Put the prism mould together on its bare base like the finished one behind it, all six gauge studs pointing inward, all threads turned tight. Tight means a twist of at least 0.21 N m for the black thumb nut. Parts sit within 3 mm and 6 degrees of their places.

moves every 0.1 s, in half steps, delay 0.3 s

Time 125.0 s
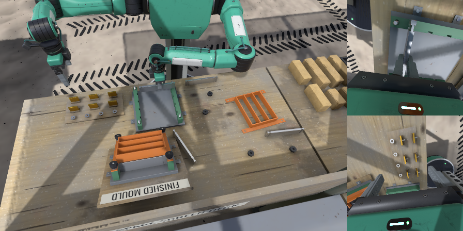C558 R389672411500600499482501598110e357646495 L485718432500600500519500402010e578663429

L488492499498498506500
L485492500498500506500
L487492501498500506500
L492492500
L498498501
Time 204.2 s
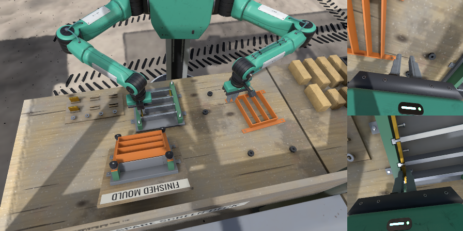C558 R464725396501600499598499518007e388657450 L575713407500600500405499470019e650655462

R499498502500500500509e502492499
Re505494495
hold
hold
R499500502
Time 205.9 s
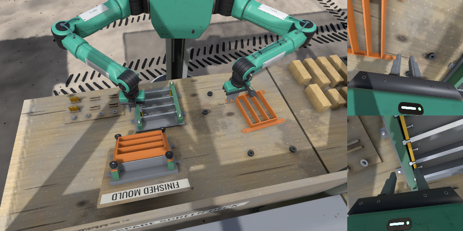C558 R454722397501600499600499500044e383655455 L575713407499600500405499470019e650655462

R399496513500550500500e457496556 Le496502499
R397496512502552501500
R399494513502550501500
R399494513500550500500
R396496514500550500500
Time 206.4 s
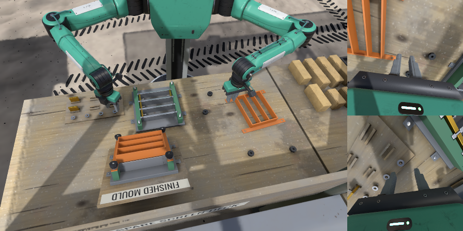C558 R428721400501600498591499458044e368655472 L575713407499600500405499470019e650655462

R396496514500550500500
R399496513499550502500
R401496511499550502500e485498537
R403496512500548500500e489492530
R411496512500544500500e491498524
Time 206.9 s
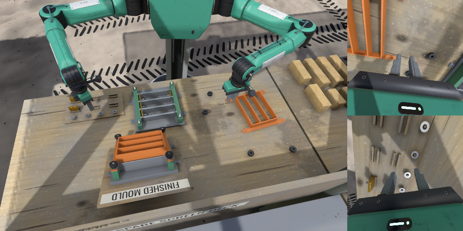C558 R396720403501600499556498417044e359656488 L575713407500600500405499470019e650655462

R437496509499532502500
R461496506499520502500
R482496503500510500500
hold
hold
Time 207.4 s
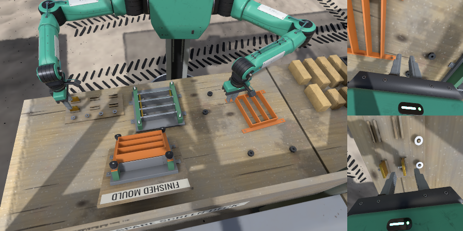C558 R374720405501600499520498402044e356656497 L574713407500600500405499470019e650655462

hold
hold
hold
R504496501
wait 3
R507510504500500500476
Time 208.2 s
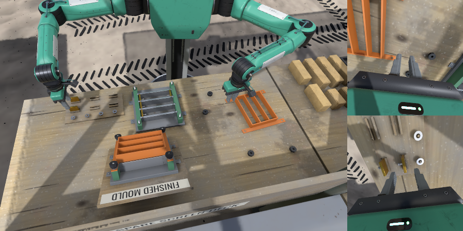C558 R372720405501600499518499402044e355656498 L575713407500600500405499470019e650655462

R513524506
R511532505
R507530504
R503524503
R501516502
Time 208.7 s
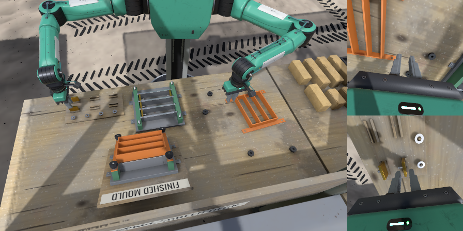C558 R374723406501600499518499402020e355656498 L575713407500600500405499470019e650655462

hold
hold
R502498501499500502480
hold
R501496502500500500500
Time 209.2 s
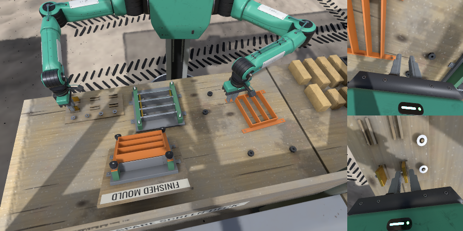C558 R374729406501600499518499402020e356658497 L575713407500600500405499470019e650655462

hold
hold
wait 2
R501486502
R501472502
R506454502500498500500
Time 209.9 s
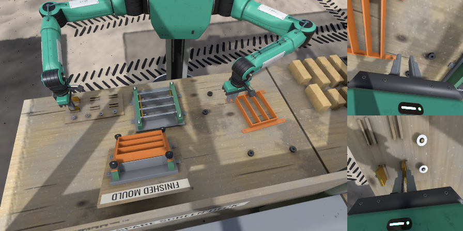C558 R374729406500600499518499402007e356658497 L575713407500600500405499470019e650655462

R515444504500494500500
R541452508500486500500
R568466511500476500500
R587480515500468500500e507488481
R599488516500464500500
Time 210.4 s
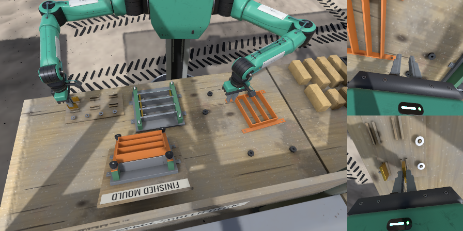C558 R376720406500600499520499402007e355656498 L575713407500600500405500470019e650655462

R605492518500462500500
R607492518500462500500
R605492518500462500500
R605492518500460500500
R605492518501462498500
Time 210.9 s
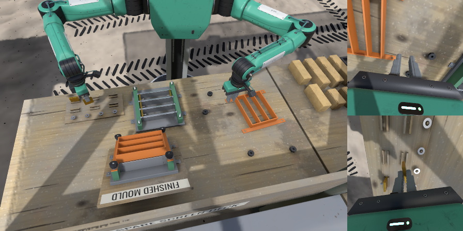C558 R400716410500600499548499412007e357654494 L575713407500600500405499470019e650655462

R607492518501462498500e532488440
R605494518500462500500
R606494516500460500500
R605498518500460500500
R605498518500462500500
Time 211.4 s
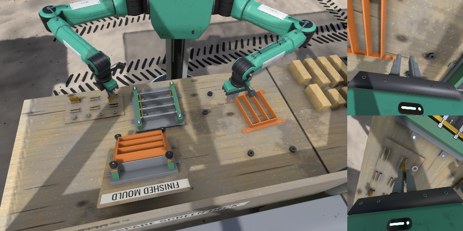C558 R429714415500600499577499436007e363653481 L575713407500600500405500470019e650655462

R605496518501462498500e560492428
R605498518501462498500
R603498517500462500500
R605498518500462500500
R605498518500462500500
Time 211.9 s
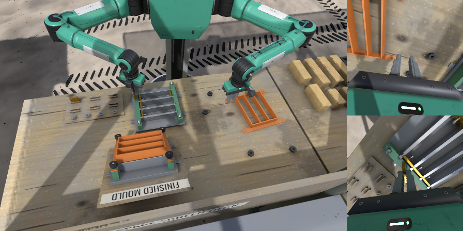C558 R458714419500600499595500470007e376651463 L575713407500600500405499470019e650655462

R601498518501462498500e579496443
R585498514499468498500
R566500510498476499500
R533500507500486500500
R507498504
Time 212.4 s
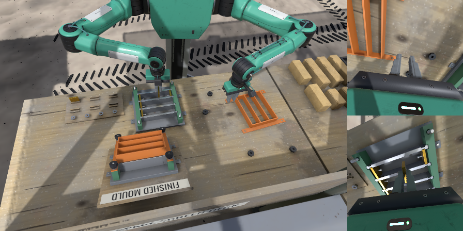C558 R488714424500600500600500506007e397651445 L575713407500600500405499470019e650655462

hold
hold
R499498502
hold
R498498501
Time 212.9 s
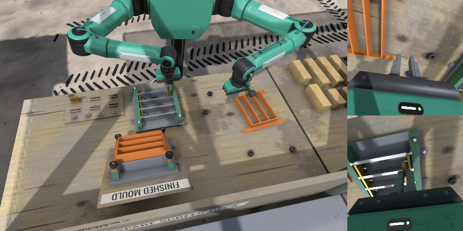C558 R497714425500600500598500518007e405651440 L575713407499600500405499470019e650655462

R495500503
hold
hold
hold
R503496497502500501500
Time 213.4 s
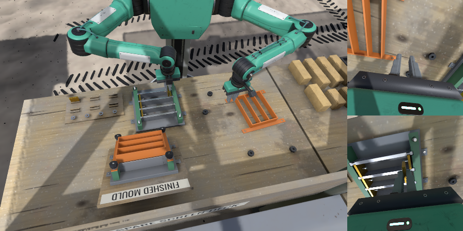C558 R496715425500600500598500518007e405651440 L575713407499600500405499470019e650655462

R508496488506500502500
R512498479510500501500
R516498473512500501500
R516498471514500502500
R516498473513500504500
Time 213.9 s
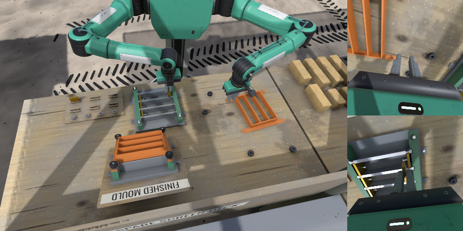C558 R498714423499600503598500518007e406651439 L575713407499600500405499470019e650655462

R514498479510500503500
R508498486506500502500
R502504492
R500508500
R499510502500500500500
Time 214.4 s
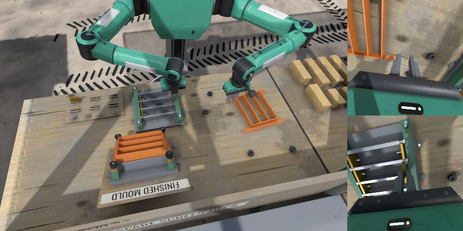C558 R502715416497599515598500518007e415653436 L575713407499600500405499470019e650655462

R499510502
R498508499
R498506499498500499500
R497506503487500496500
R498510506476500495500
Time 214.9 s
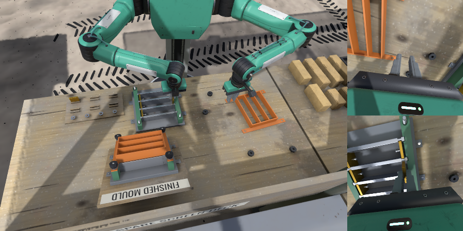C558 R503717415497599516598501518007e416654435 L575713407499600500405499470019e650655462

R496514505478500496500
R496518505484500498500
R498520506492500498500
R499520504
R499514504
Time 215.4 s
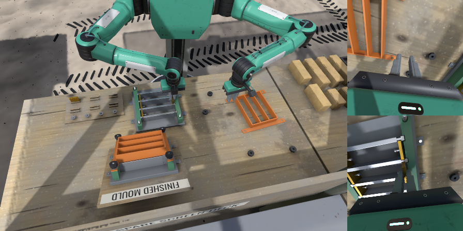C558 R502721416499600501598500518007e413654436 L575713407499600499405499470019e650655462

R499508502
hold
hold
hold
R499500502500500500510
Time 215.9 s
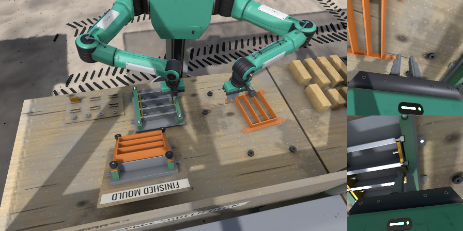C558 R502725416500600500598500518007e412657436 L575713407499600500405499470019e650655462

R499500502500500500509
hold
hold
hold
hold
R499498504
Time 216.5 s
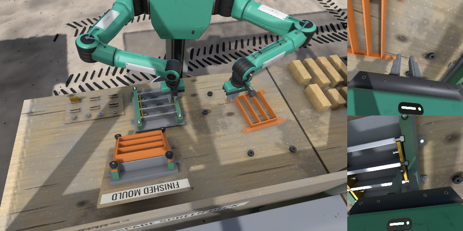C558 R502725416500600500598500518016e412657436 L575713407499600500405499470019e650655462

R497494503
R493488502500498500500
R485484502500496500528e488486505
R462486504500488500500
R436490505500478500500
R413494506500470500500
R398496506500466500500
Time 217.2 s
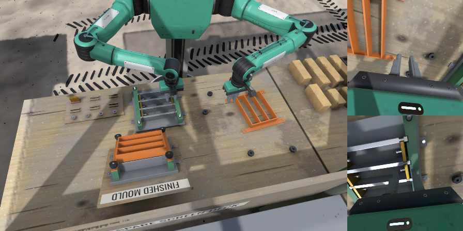C558 R500723416500600500598500521041e411655437 L575713407499600499405499470019e650655462

R393496509500464500500
R393496509500462500500
R396496508500462500500
R394498507500464500500e430494570
R396498508499464502500
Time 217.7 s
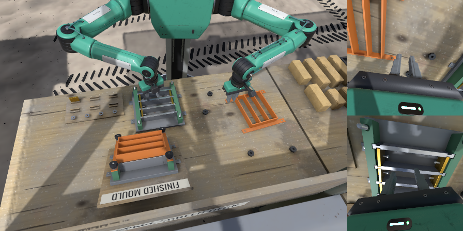C558 R474721417500600499587500550044e390654449 L575713407499600500405499470019e650655462

R396496508499464502500
R396496508500464500500
R394496507502462501500
R394498507502462501500
R396498506500464500500
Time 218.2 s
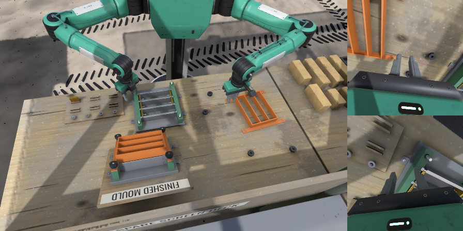C558 R445721419500600499564501577044e370654470 L575713407499600500405499470019e650655462

R398496506499464502500
R398496508499462502500e476498564
R396496508500462500500e478496562
R396496506500462500500
R396496506500462500500
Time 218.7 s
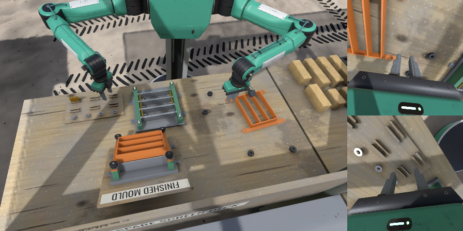C558 R416721420500600499533501594044e358656491 L575713407500600500405499470019e650655462

R396496508500464500500
R400496507499466502500
R411496506499468502500
R434496506499474502500
R459498505500484500500
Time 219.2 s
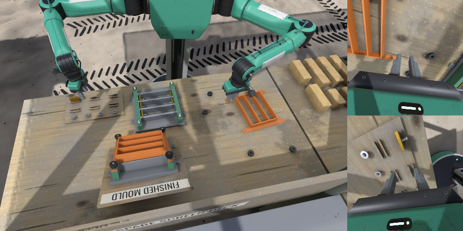C558 R386720421501600499499501600044e353656508 L575713407500600500405499470019e650655462

R483498501
R498496501
R503496503499500502500
hold
R500500500500500500476
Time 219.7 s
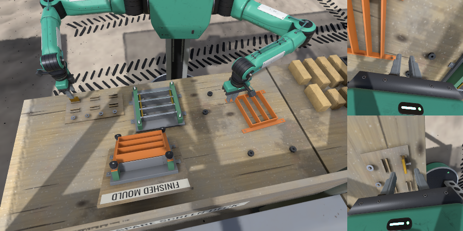C558 R373720422501600499482501598044e352657513 L575713407500600500405499470019e650655462

R496512499498498499500
R492524498498496501500
R494528500
R498528501
R499522502
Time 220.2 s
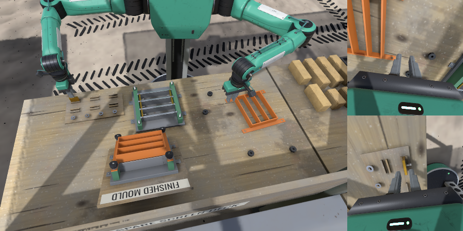C558 R372722422500600499481501598020e352657513 L575713407500600500405499470019e650655462

R501514502
R503506503
hold
hold
R502496501500500500480
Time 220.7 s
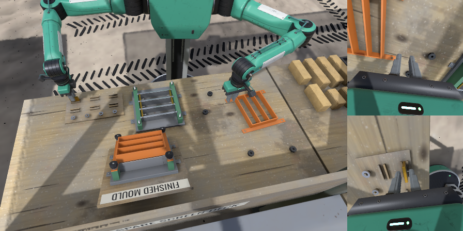C558 R371729421500600498481502598020e352658513 L575713407500600500405499470019e650655462

hold
hold
R501498502
hold
hold
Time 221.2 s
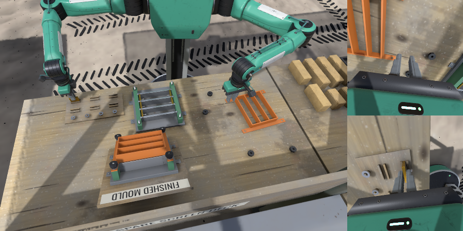C558 R372729421500600498481502598007e352658512 L575713407500600500405499470019e650655462

R501486502
R501474502
R506456502500498500500
R515444500500494500500
R537450496500488500500
R561466490500480500500e507490469
R583482486500472500500e511488455
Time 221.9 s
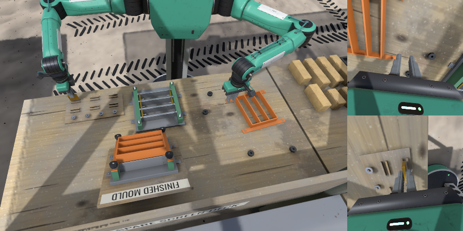C558 R372722421500600498479502598007e352658513 L574713407500600500405500470019e650655462

R599488482500466500500e513488446
R605490482500464500500
R604492484500466500500
R604494484500466500500
R602492483500466500500
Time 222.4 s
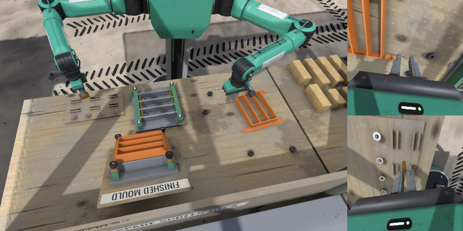C558 R393716417500600498456501590007e353655505 L575713407500600500405500470019e650655462

R602492483500466500500e532488426
R602492483500464500500e536484425
R602492483500464500500
R602494483500466500500
R601496483500466500500
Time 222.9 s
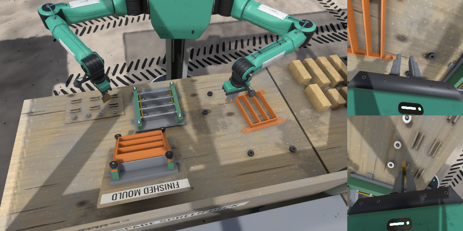C558 R421714413500600499429501570007e360653486 L575713407500600500405500470019e650655462

R602496483498466499500
R602496483499466498500
R602498483501464498500e566496427
R601498483500464500500e575494428
R602498483500466500500e577498433
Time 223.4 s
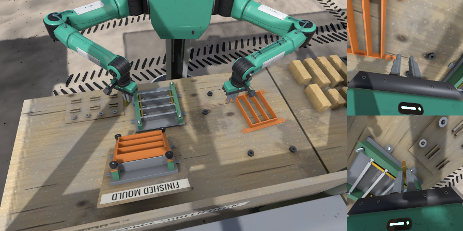C558 R450714408500600499409500542007e374651465 L575713407500600500405499470019e650655462

R602498483498466499500e580502438
R601496483498464499500e585498443
R601496483500464500500
R596498484500466500500
R583498486498472499500
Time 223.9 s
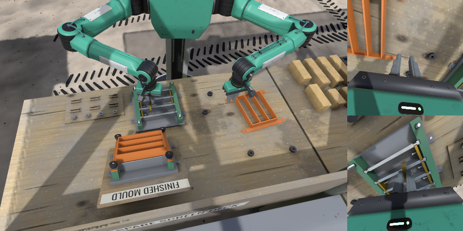C558 R479714402500600499400500509007e394650447 L575713407500600499405499470019e650655462

R563502491498478499500
R534500497
hold
R498498501501500498500
hold
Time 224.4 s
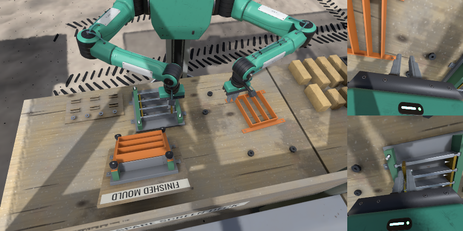C558 R502714399500600499402499482007e415651436 L575713407499600500405499470019e650655462

hold
hold
hold
R497496503
hold
R497496503
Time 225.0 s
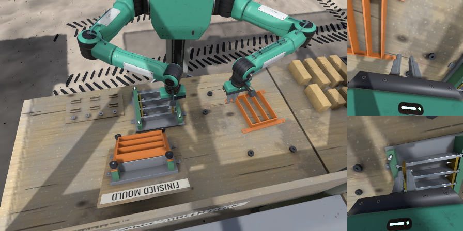C558 R502714398500600499402500482007e416651435 L575713407499600500405499470019e650655462

hold
hold
R500498506496498499500
R501498511492498500500
R504498516490500499500
R507498521488500497500
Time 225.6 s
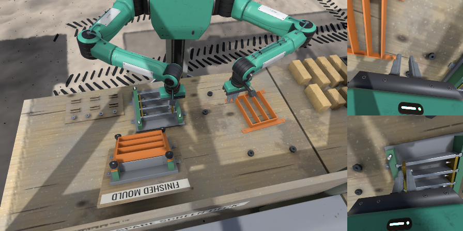C558 R502714399500600499402500482007e416651435 L575713407499600500405499470019e650655462

R506498523487498496500
R504498522486498498500
R505498518488500499500
R504498514492500498500
R500502506
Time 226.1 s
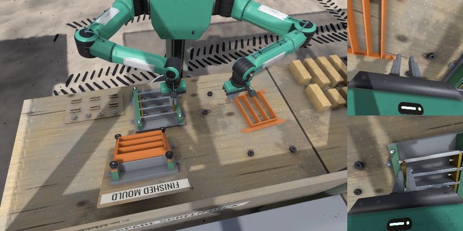C558 R504714403503599488402500481007e413650436 L575713407499600500405499470019e650655462

R499510504
R499512502
R499510502
R497506503
R496504505
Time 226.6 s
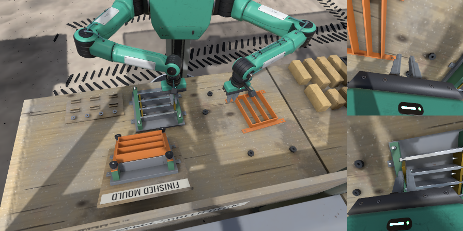C558 R504716405503599483402500481007e412650437 L575713407499600500405499470019e650655462

R498506501512500503500
R499510498524500505500
R501516496524500505500
R501520498515500504500
R500520500e512508495
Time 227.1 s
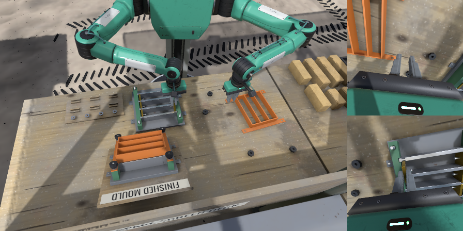C558 R504718405502599489402500481007e413652436 L575713407499600499405499470019e650655462

R498516499
R498512501
R498510501
hold
hold
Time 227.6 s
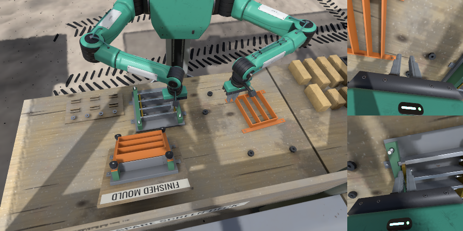C558 R505724404500600499402499481007e417655435 L575713407499600499405499470019e650655462

hold
hold
R499500502500500500510
R499500502500500500509
hold
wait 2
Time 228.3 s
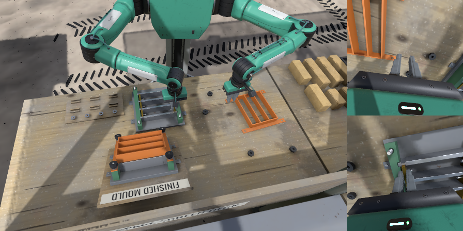C558 R504725404500600499402500481015e417656434 L575713407499600500405499470019e650655462

hold
R498490501 L515500498500500500540
R497480503 L537504494500500500540
R493466502 L566510488500500500540
R483456501500502500500 L590516484500500500528
R457462498500506500500 L599516480
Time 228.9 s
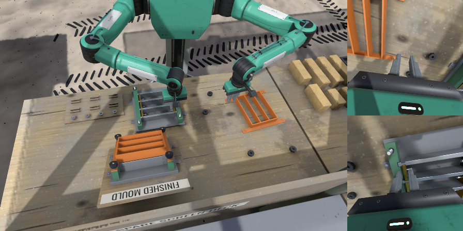C558 R504724404500600499402500481016e417655435 L576713407499600500405499470031e651655463

R430478497500508500500 L599516480e529504537
R404488495501512498500 L595516479e524502534
R393494495501514498500 L586514483e517504528
R390496493500514500500 L565510490
R390494493499514502500 L541506493
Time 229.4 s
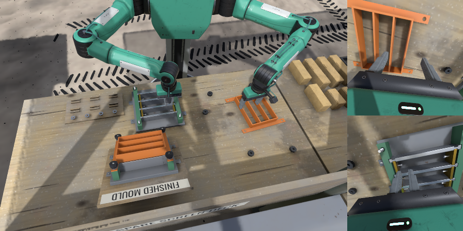C558 R495716403500600499401500484016e409651438 L601718402499600500405499470081e659657474

R391494496500514500500 L518502497
R389496495500514500500e434498556
R390496493500512500500
R391494494500514500500
R391494494499514502500
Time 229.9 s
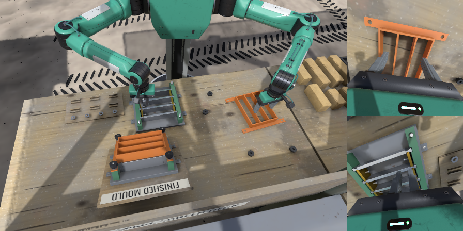C558 R465715401501600499400501498016e387651452 L616721399499600500405499470081e662658479

R391496494499514502500
R390496493500514500500e463500548
R391496494500514500500e468496545
R391496494500514500500
R391496494500514500500
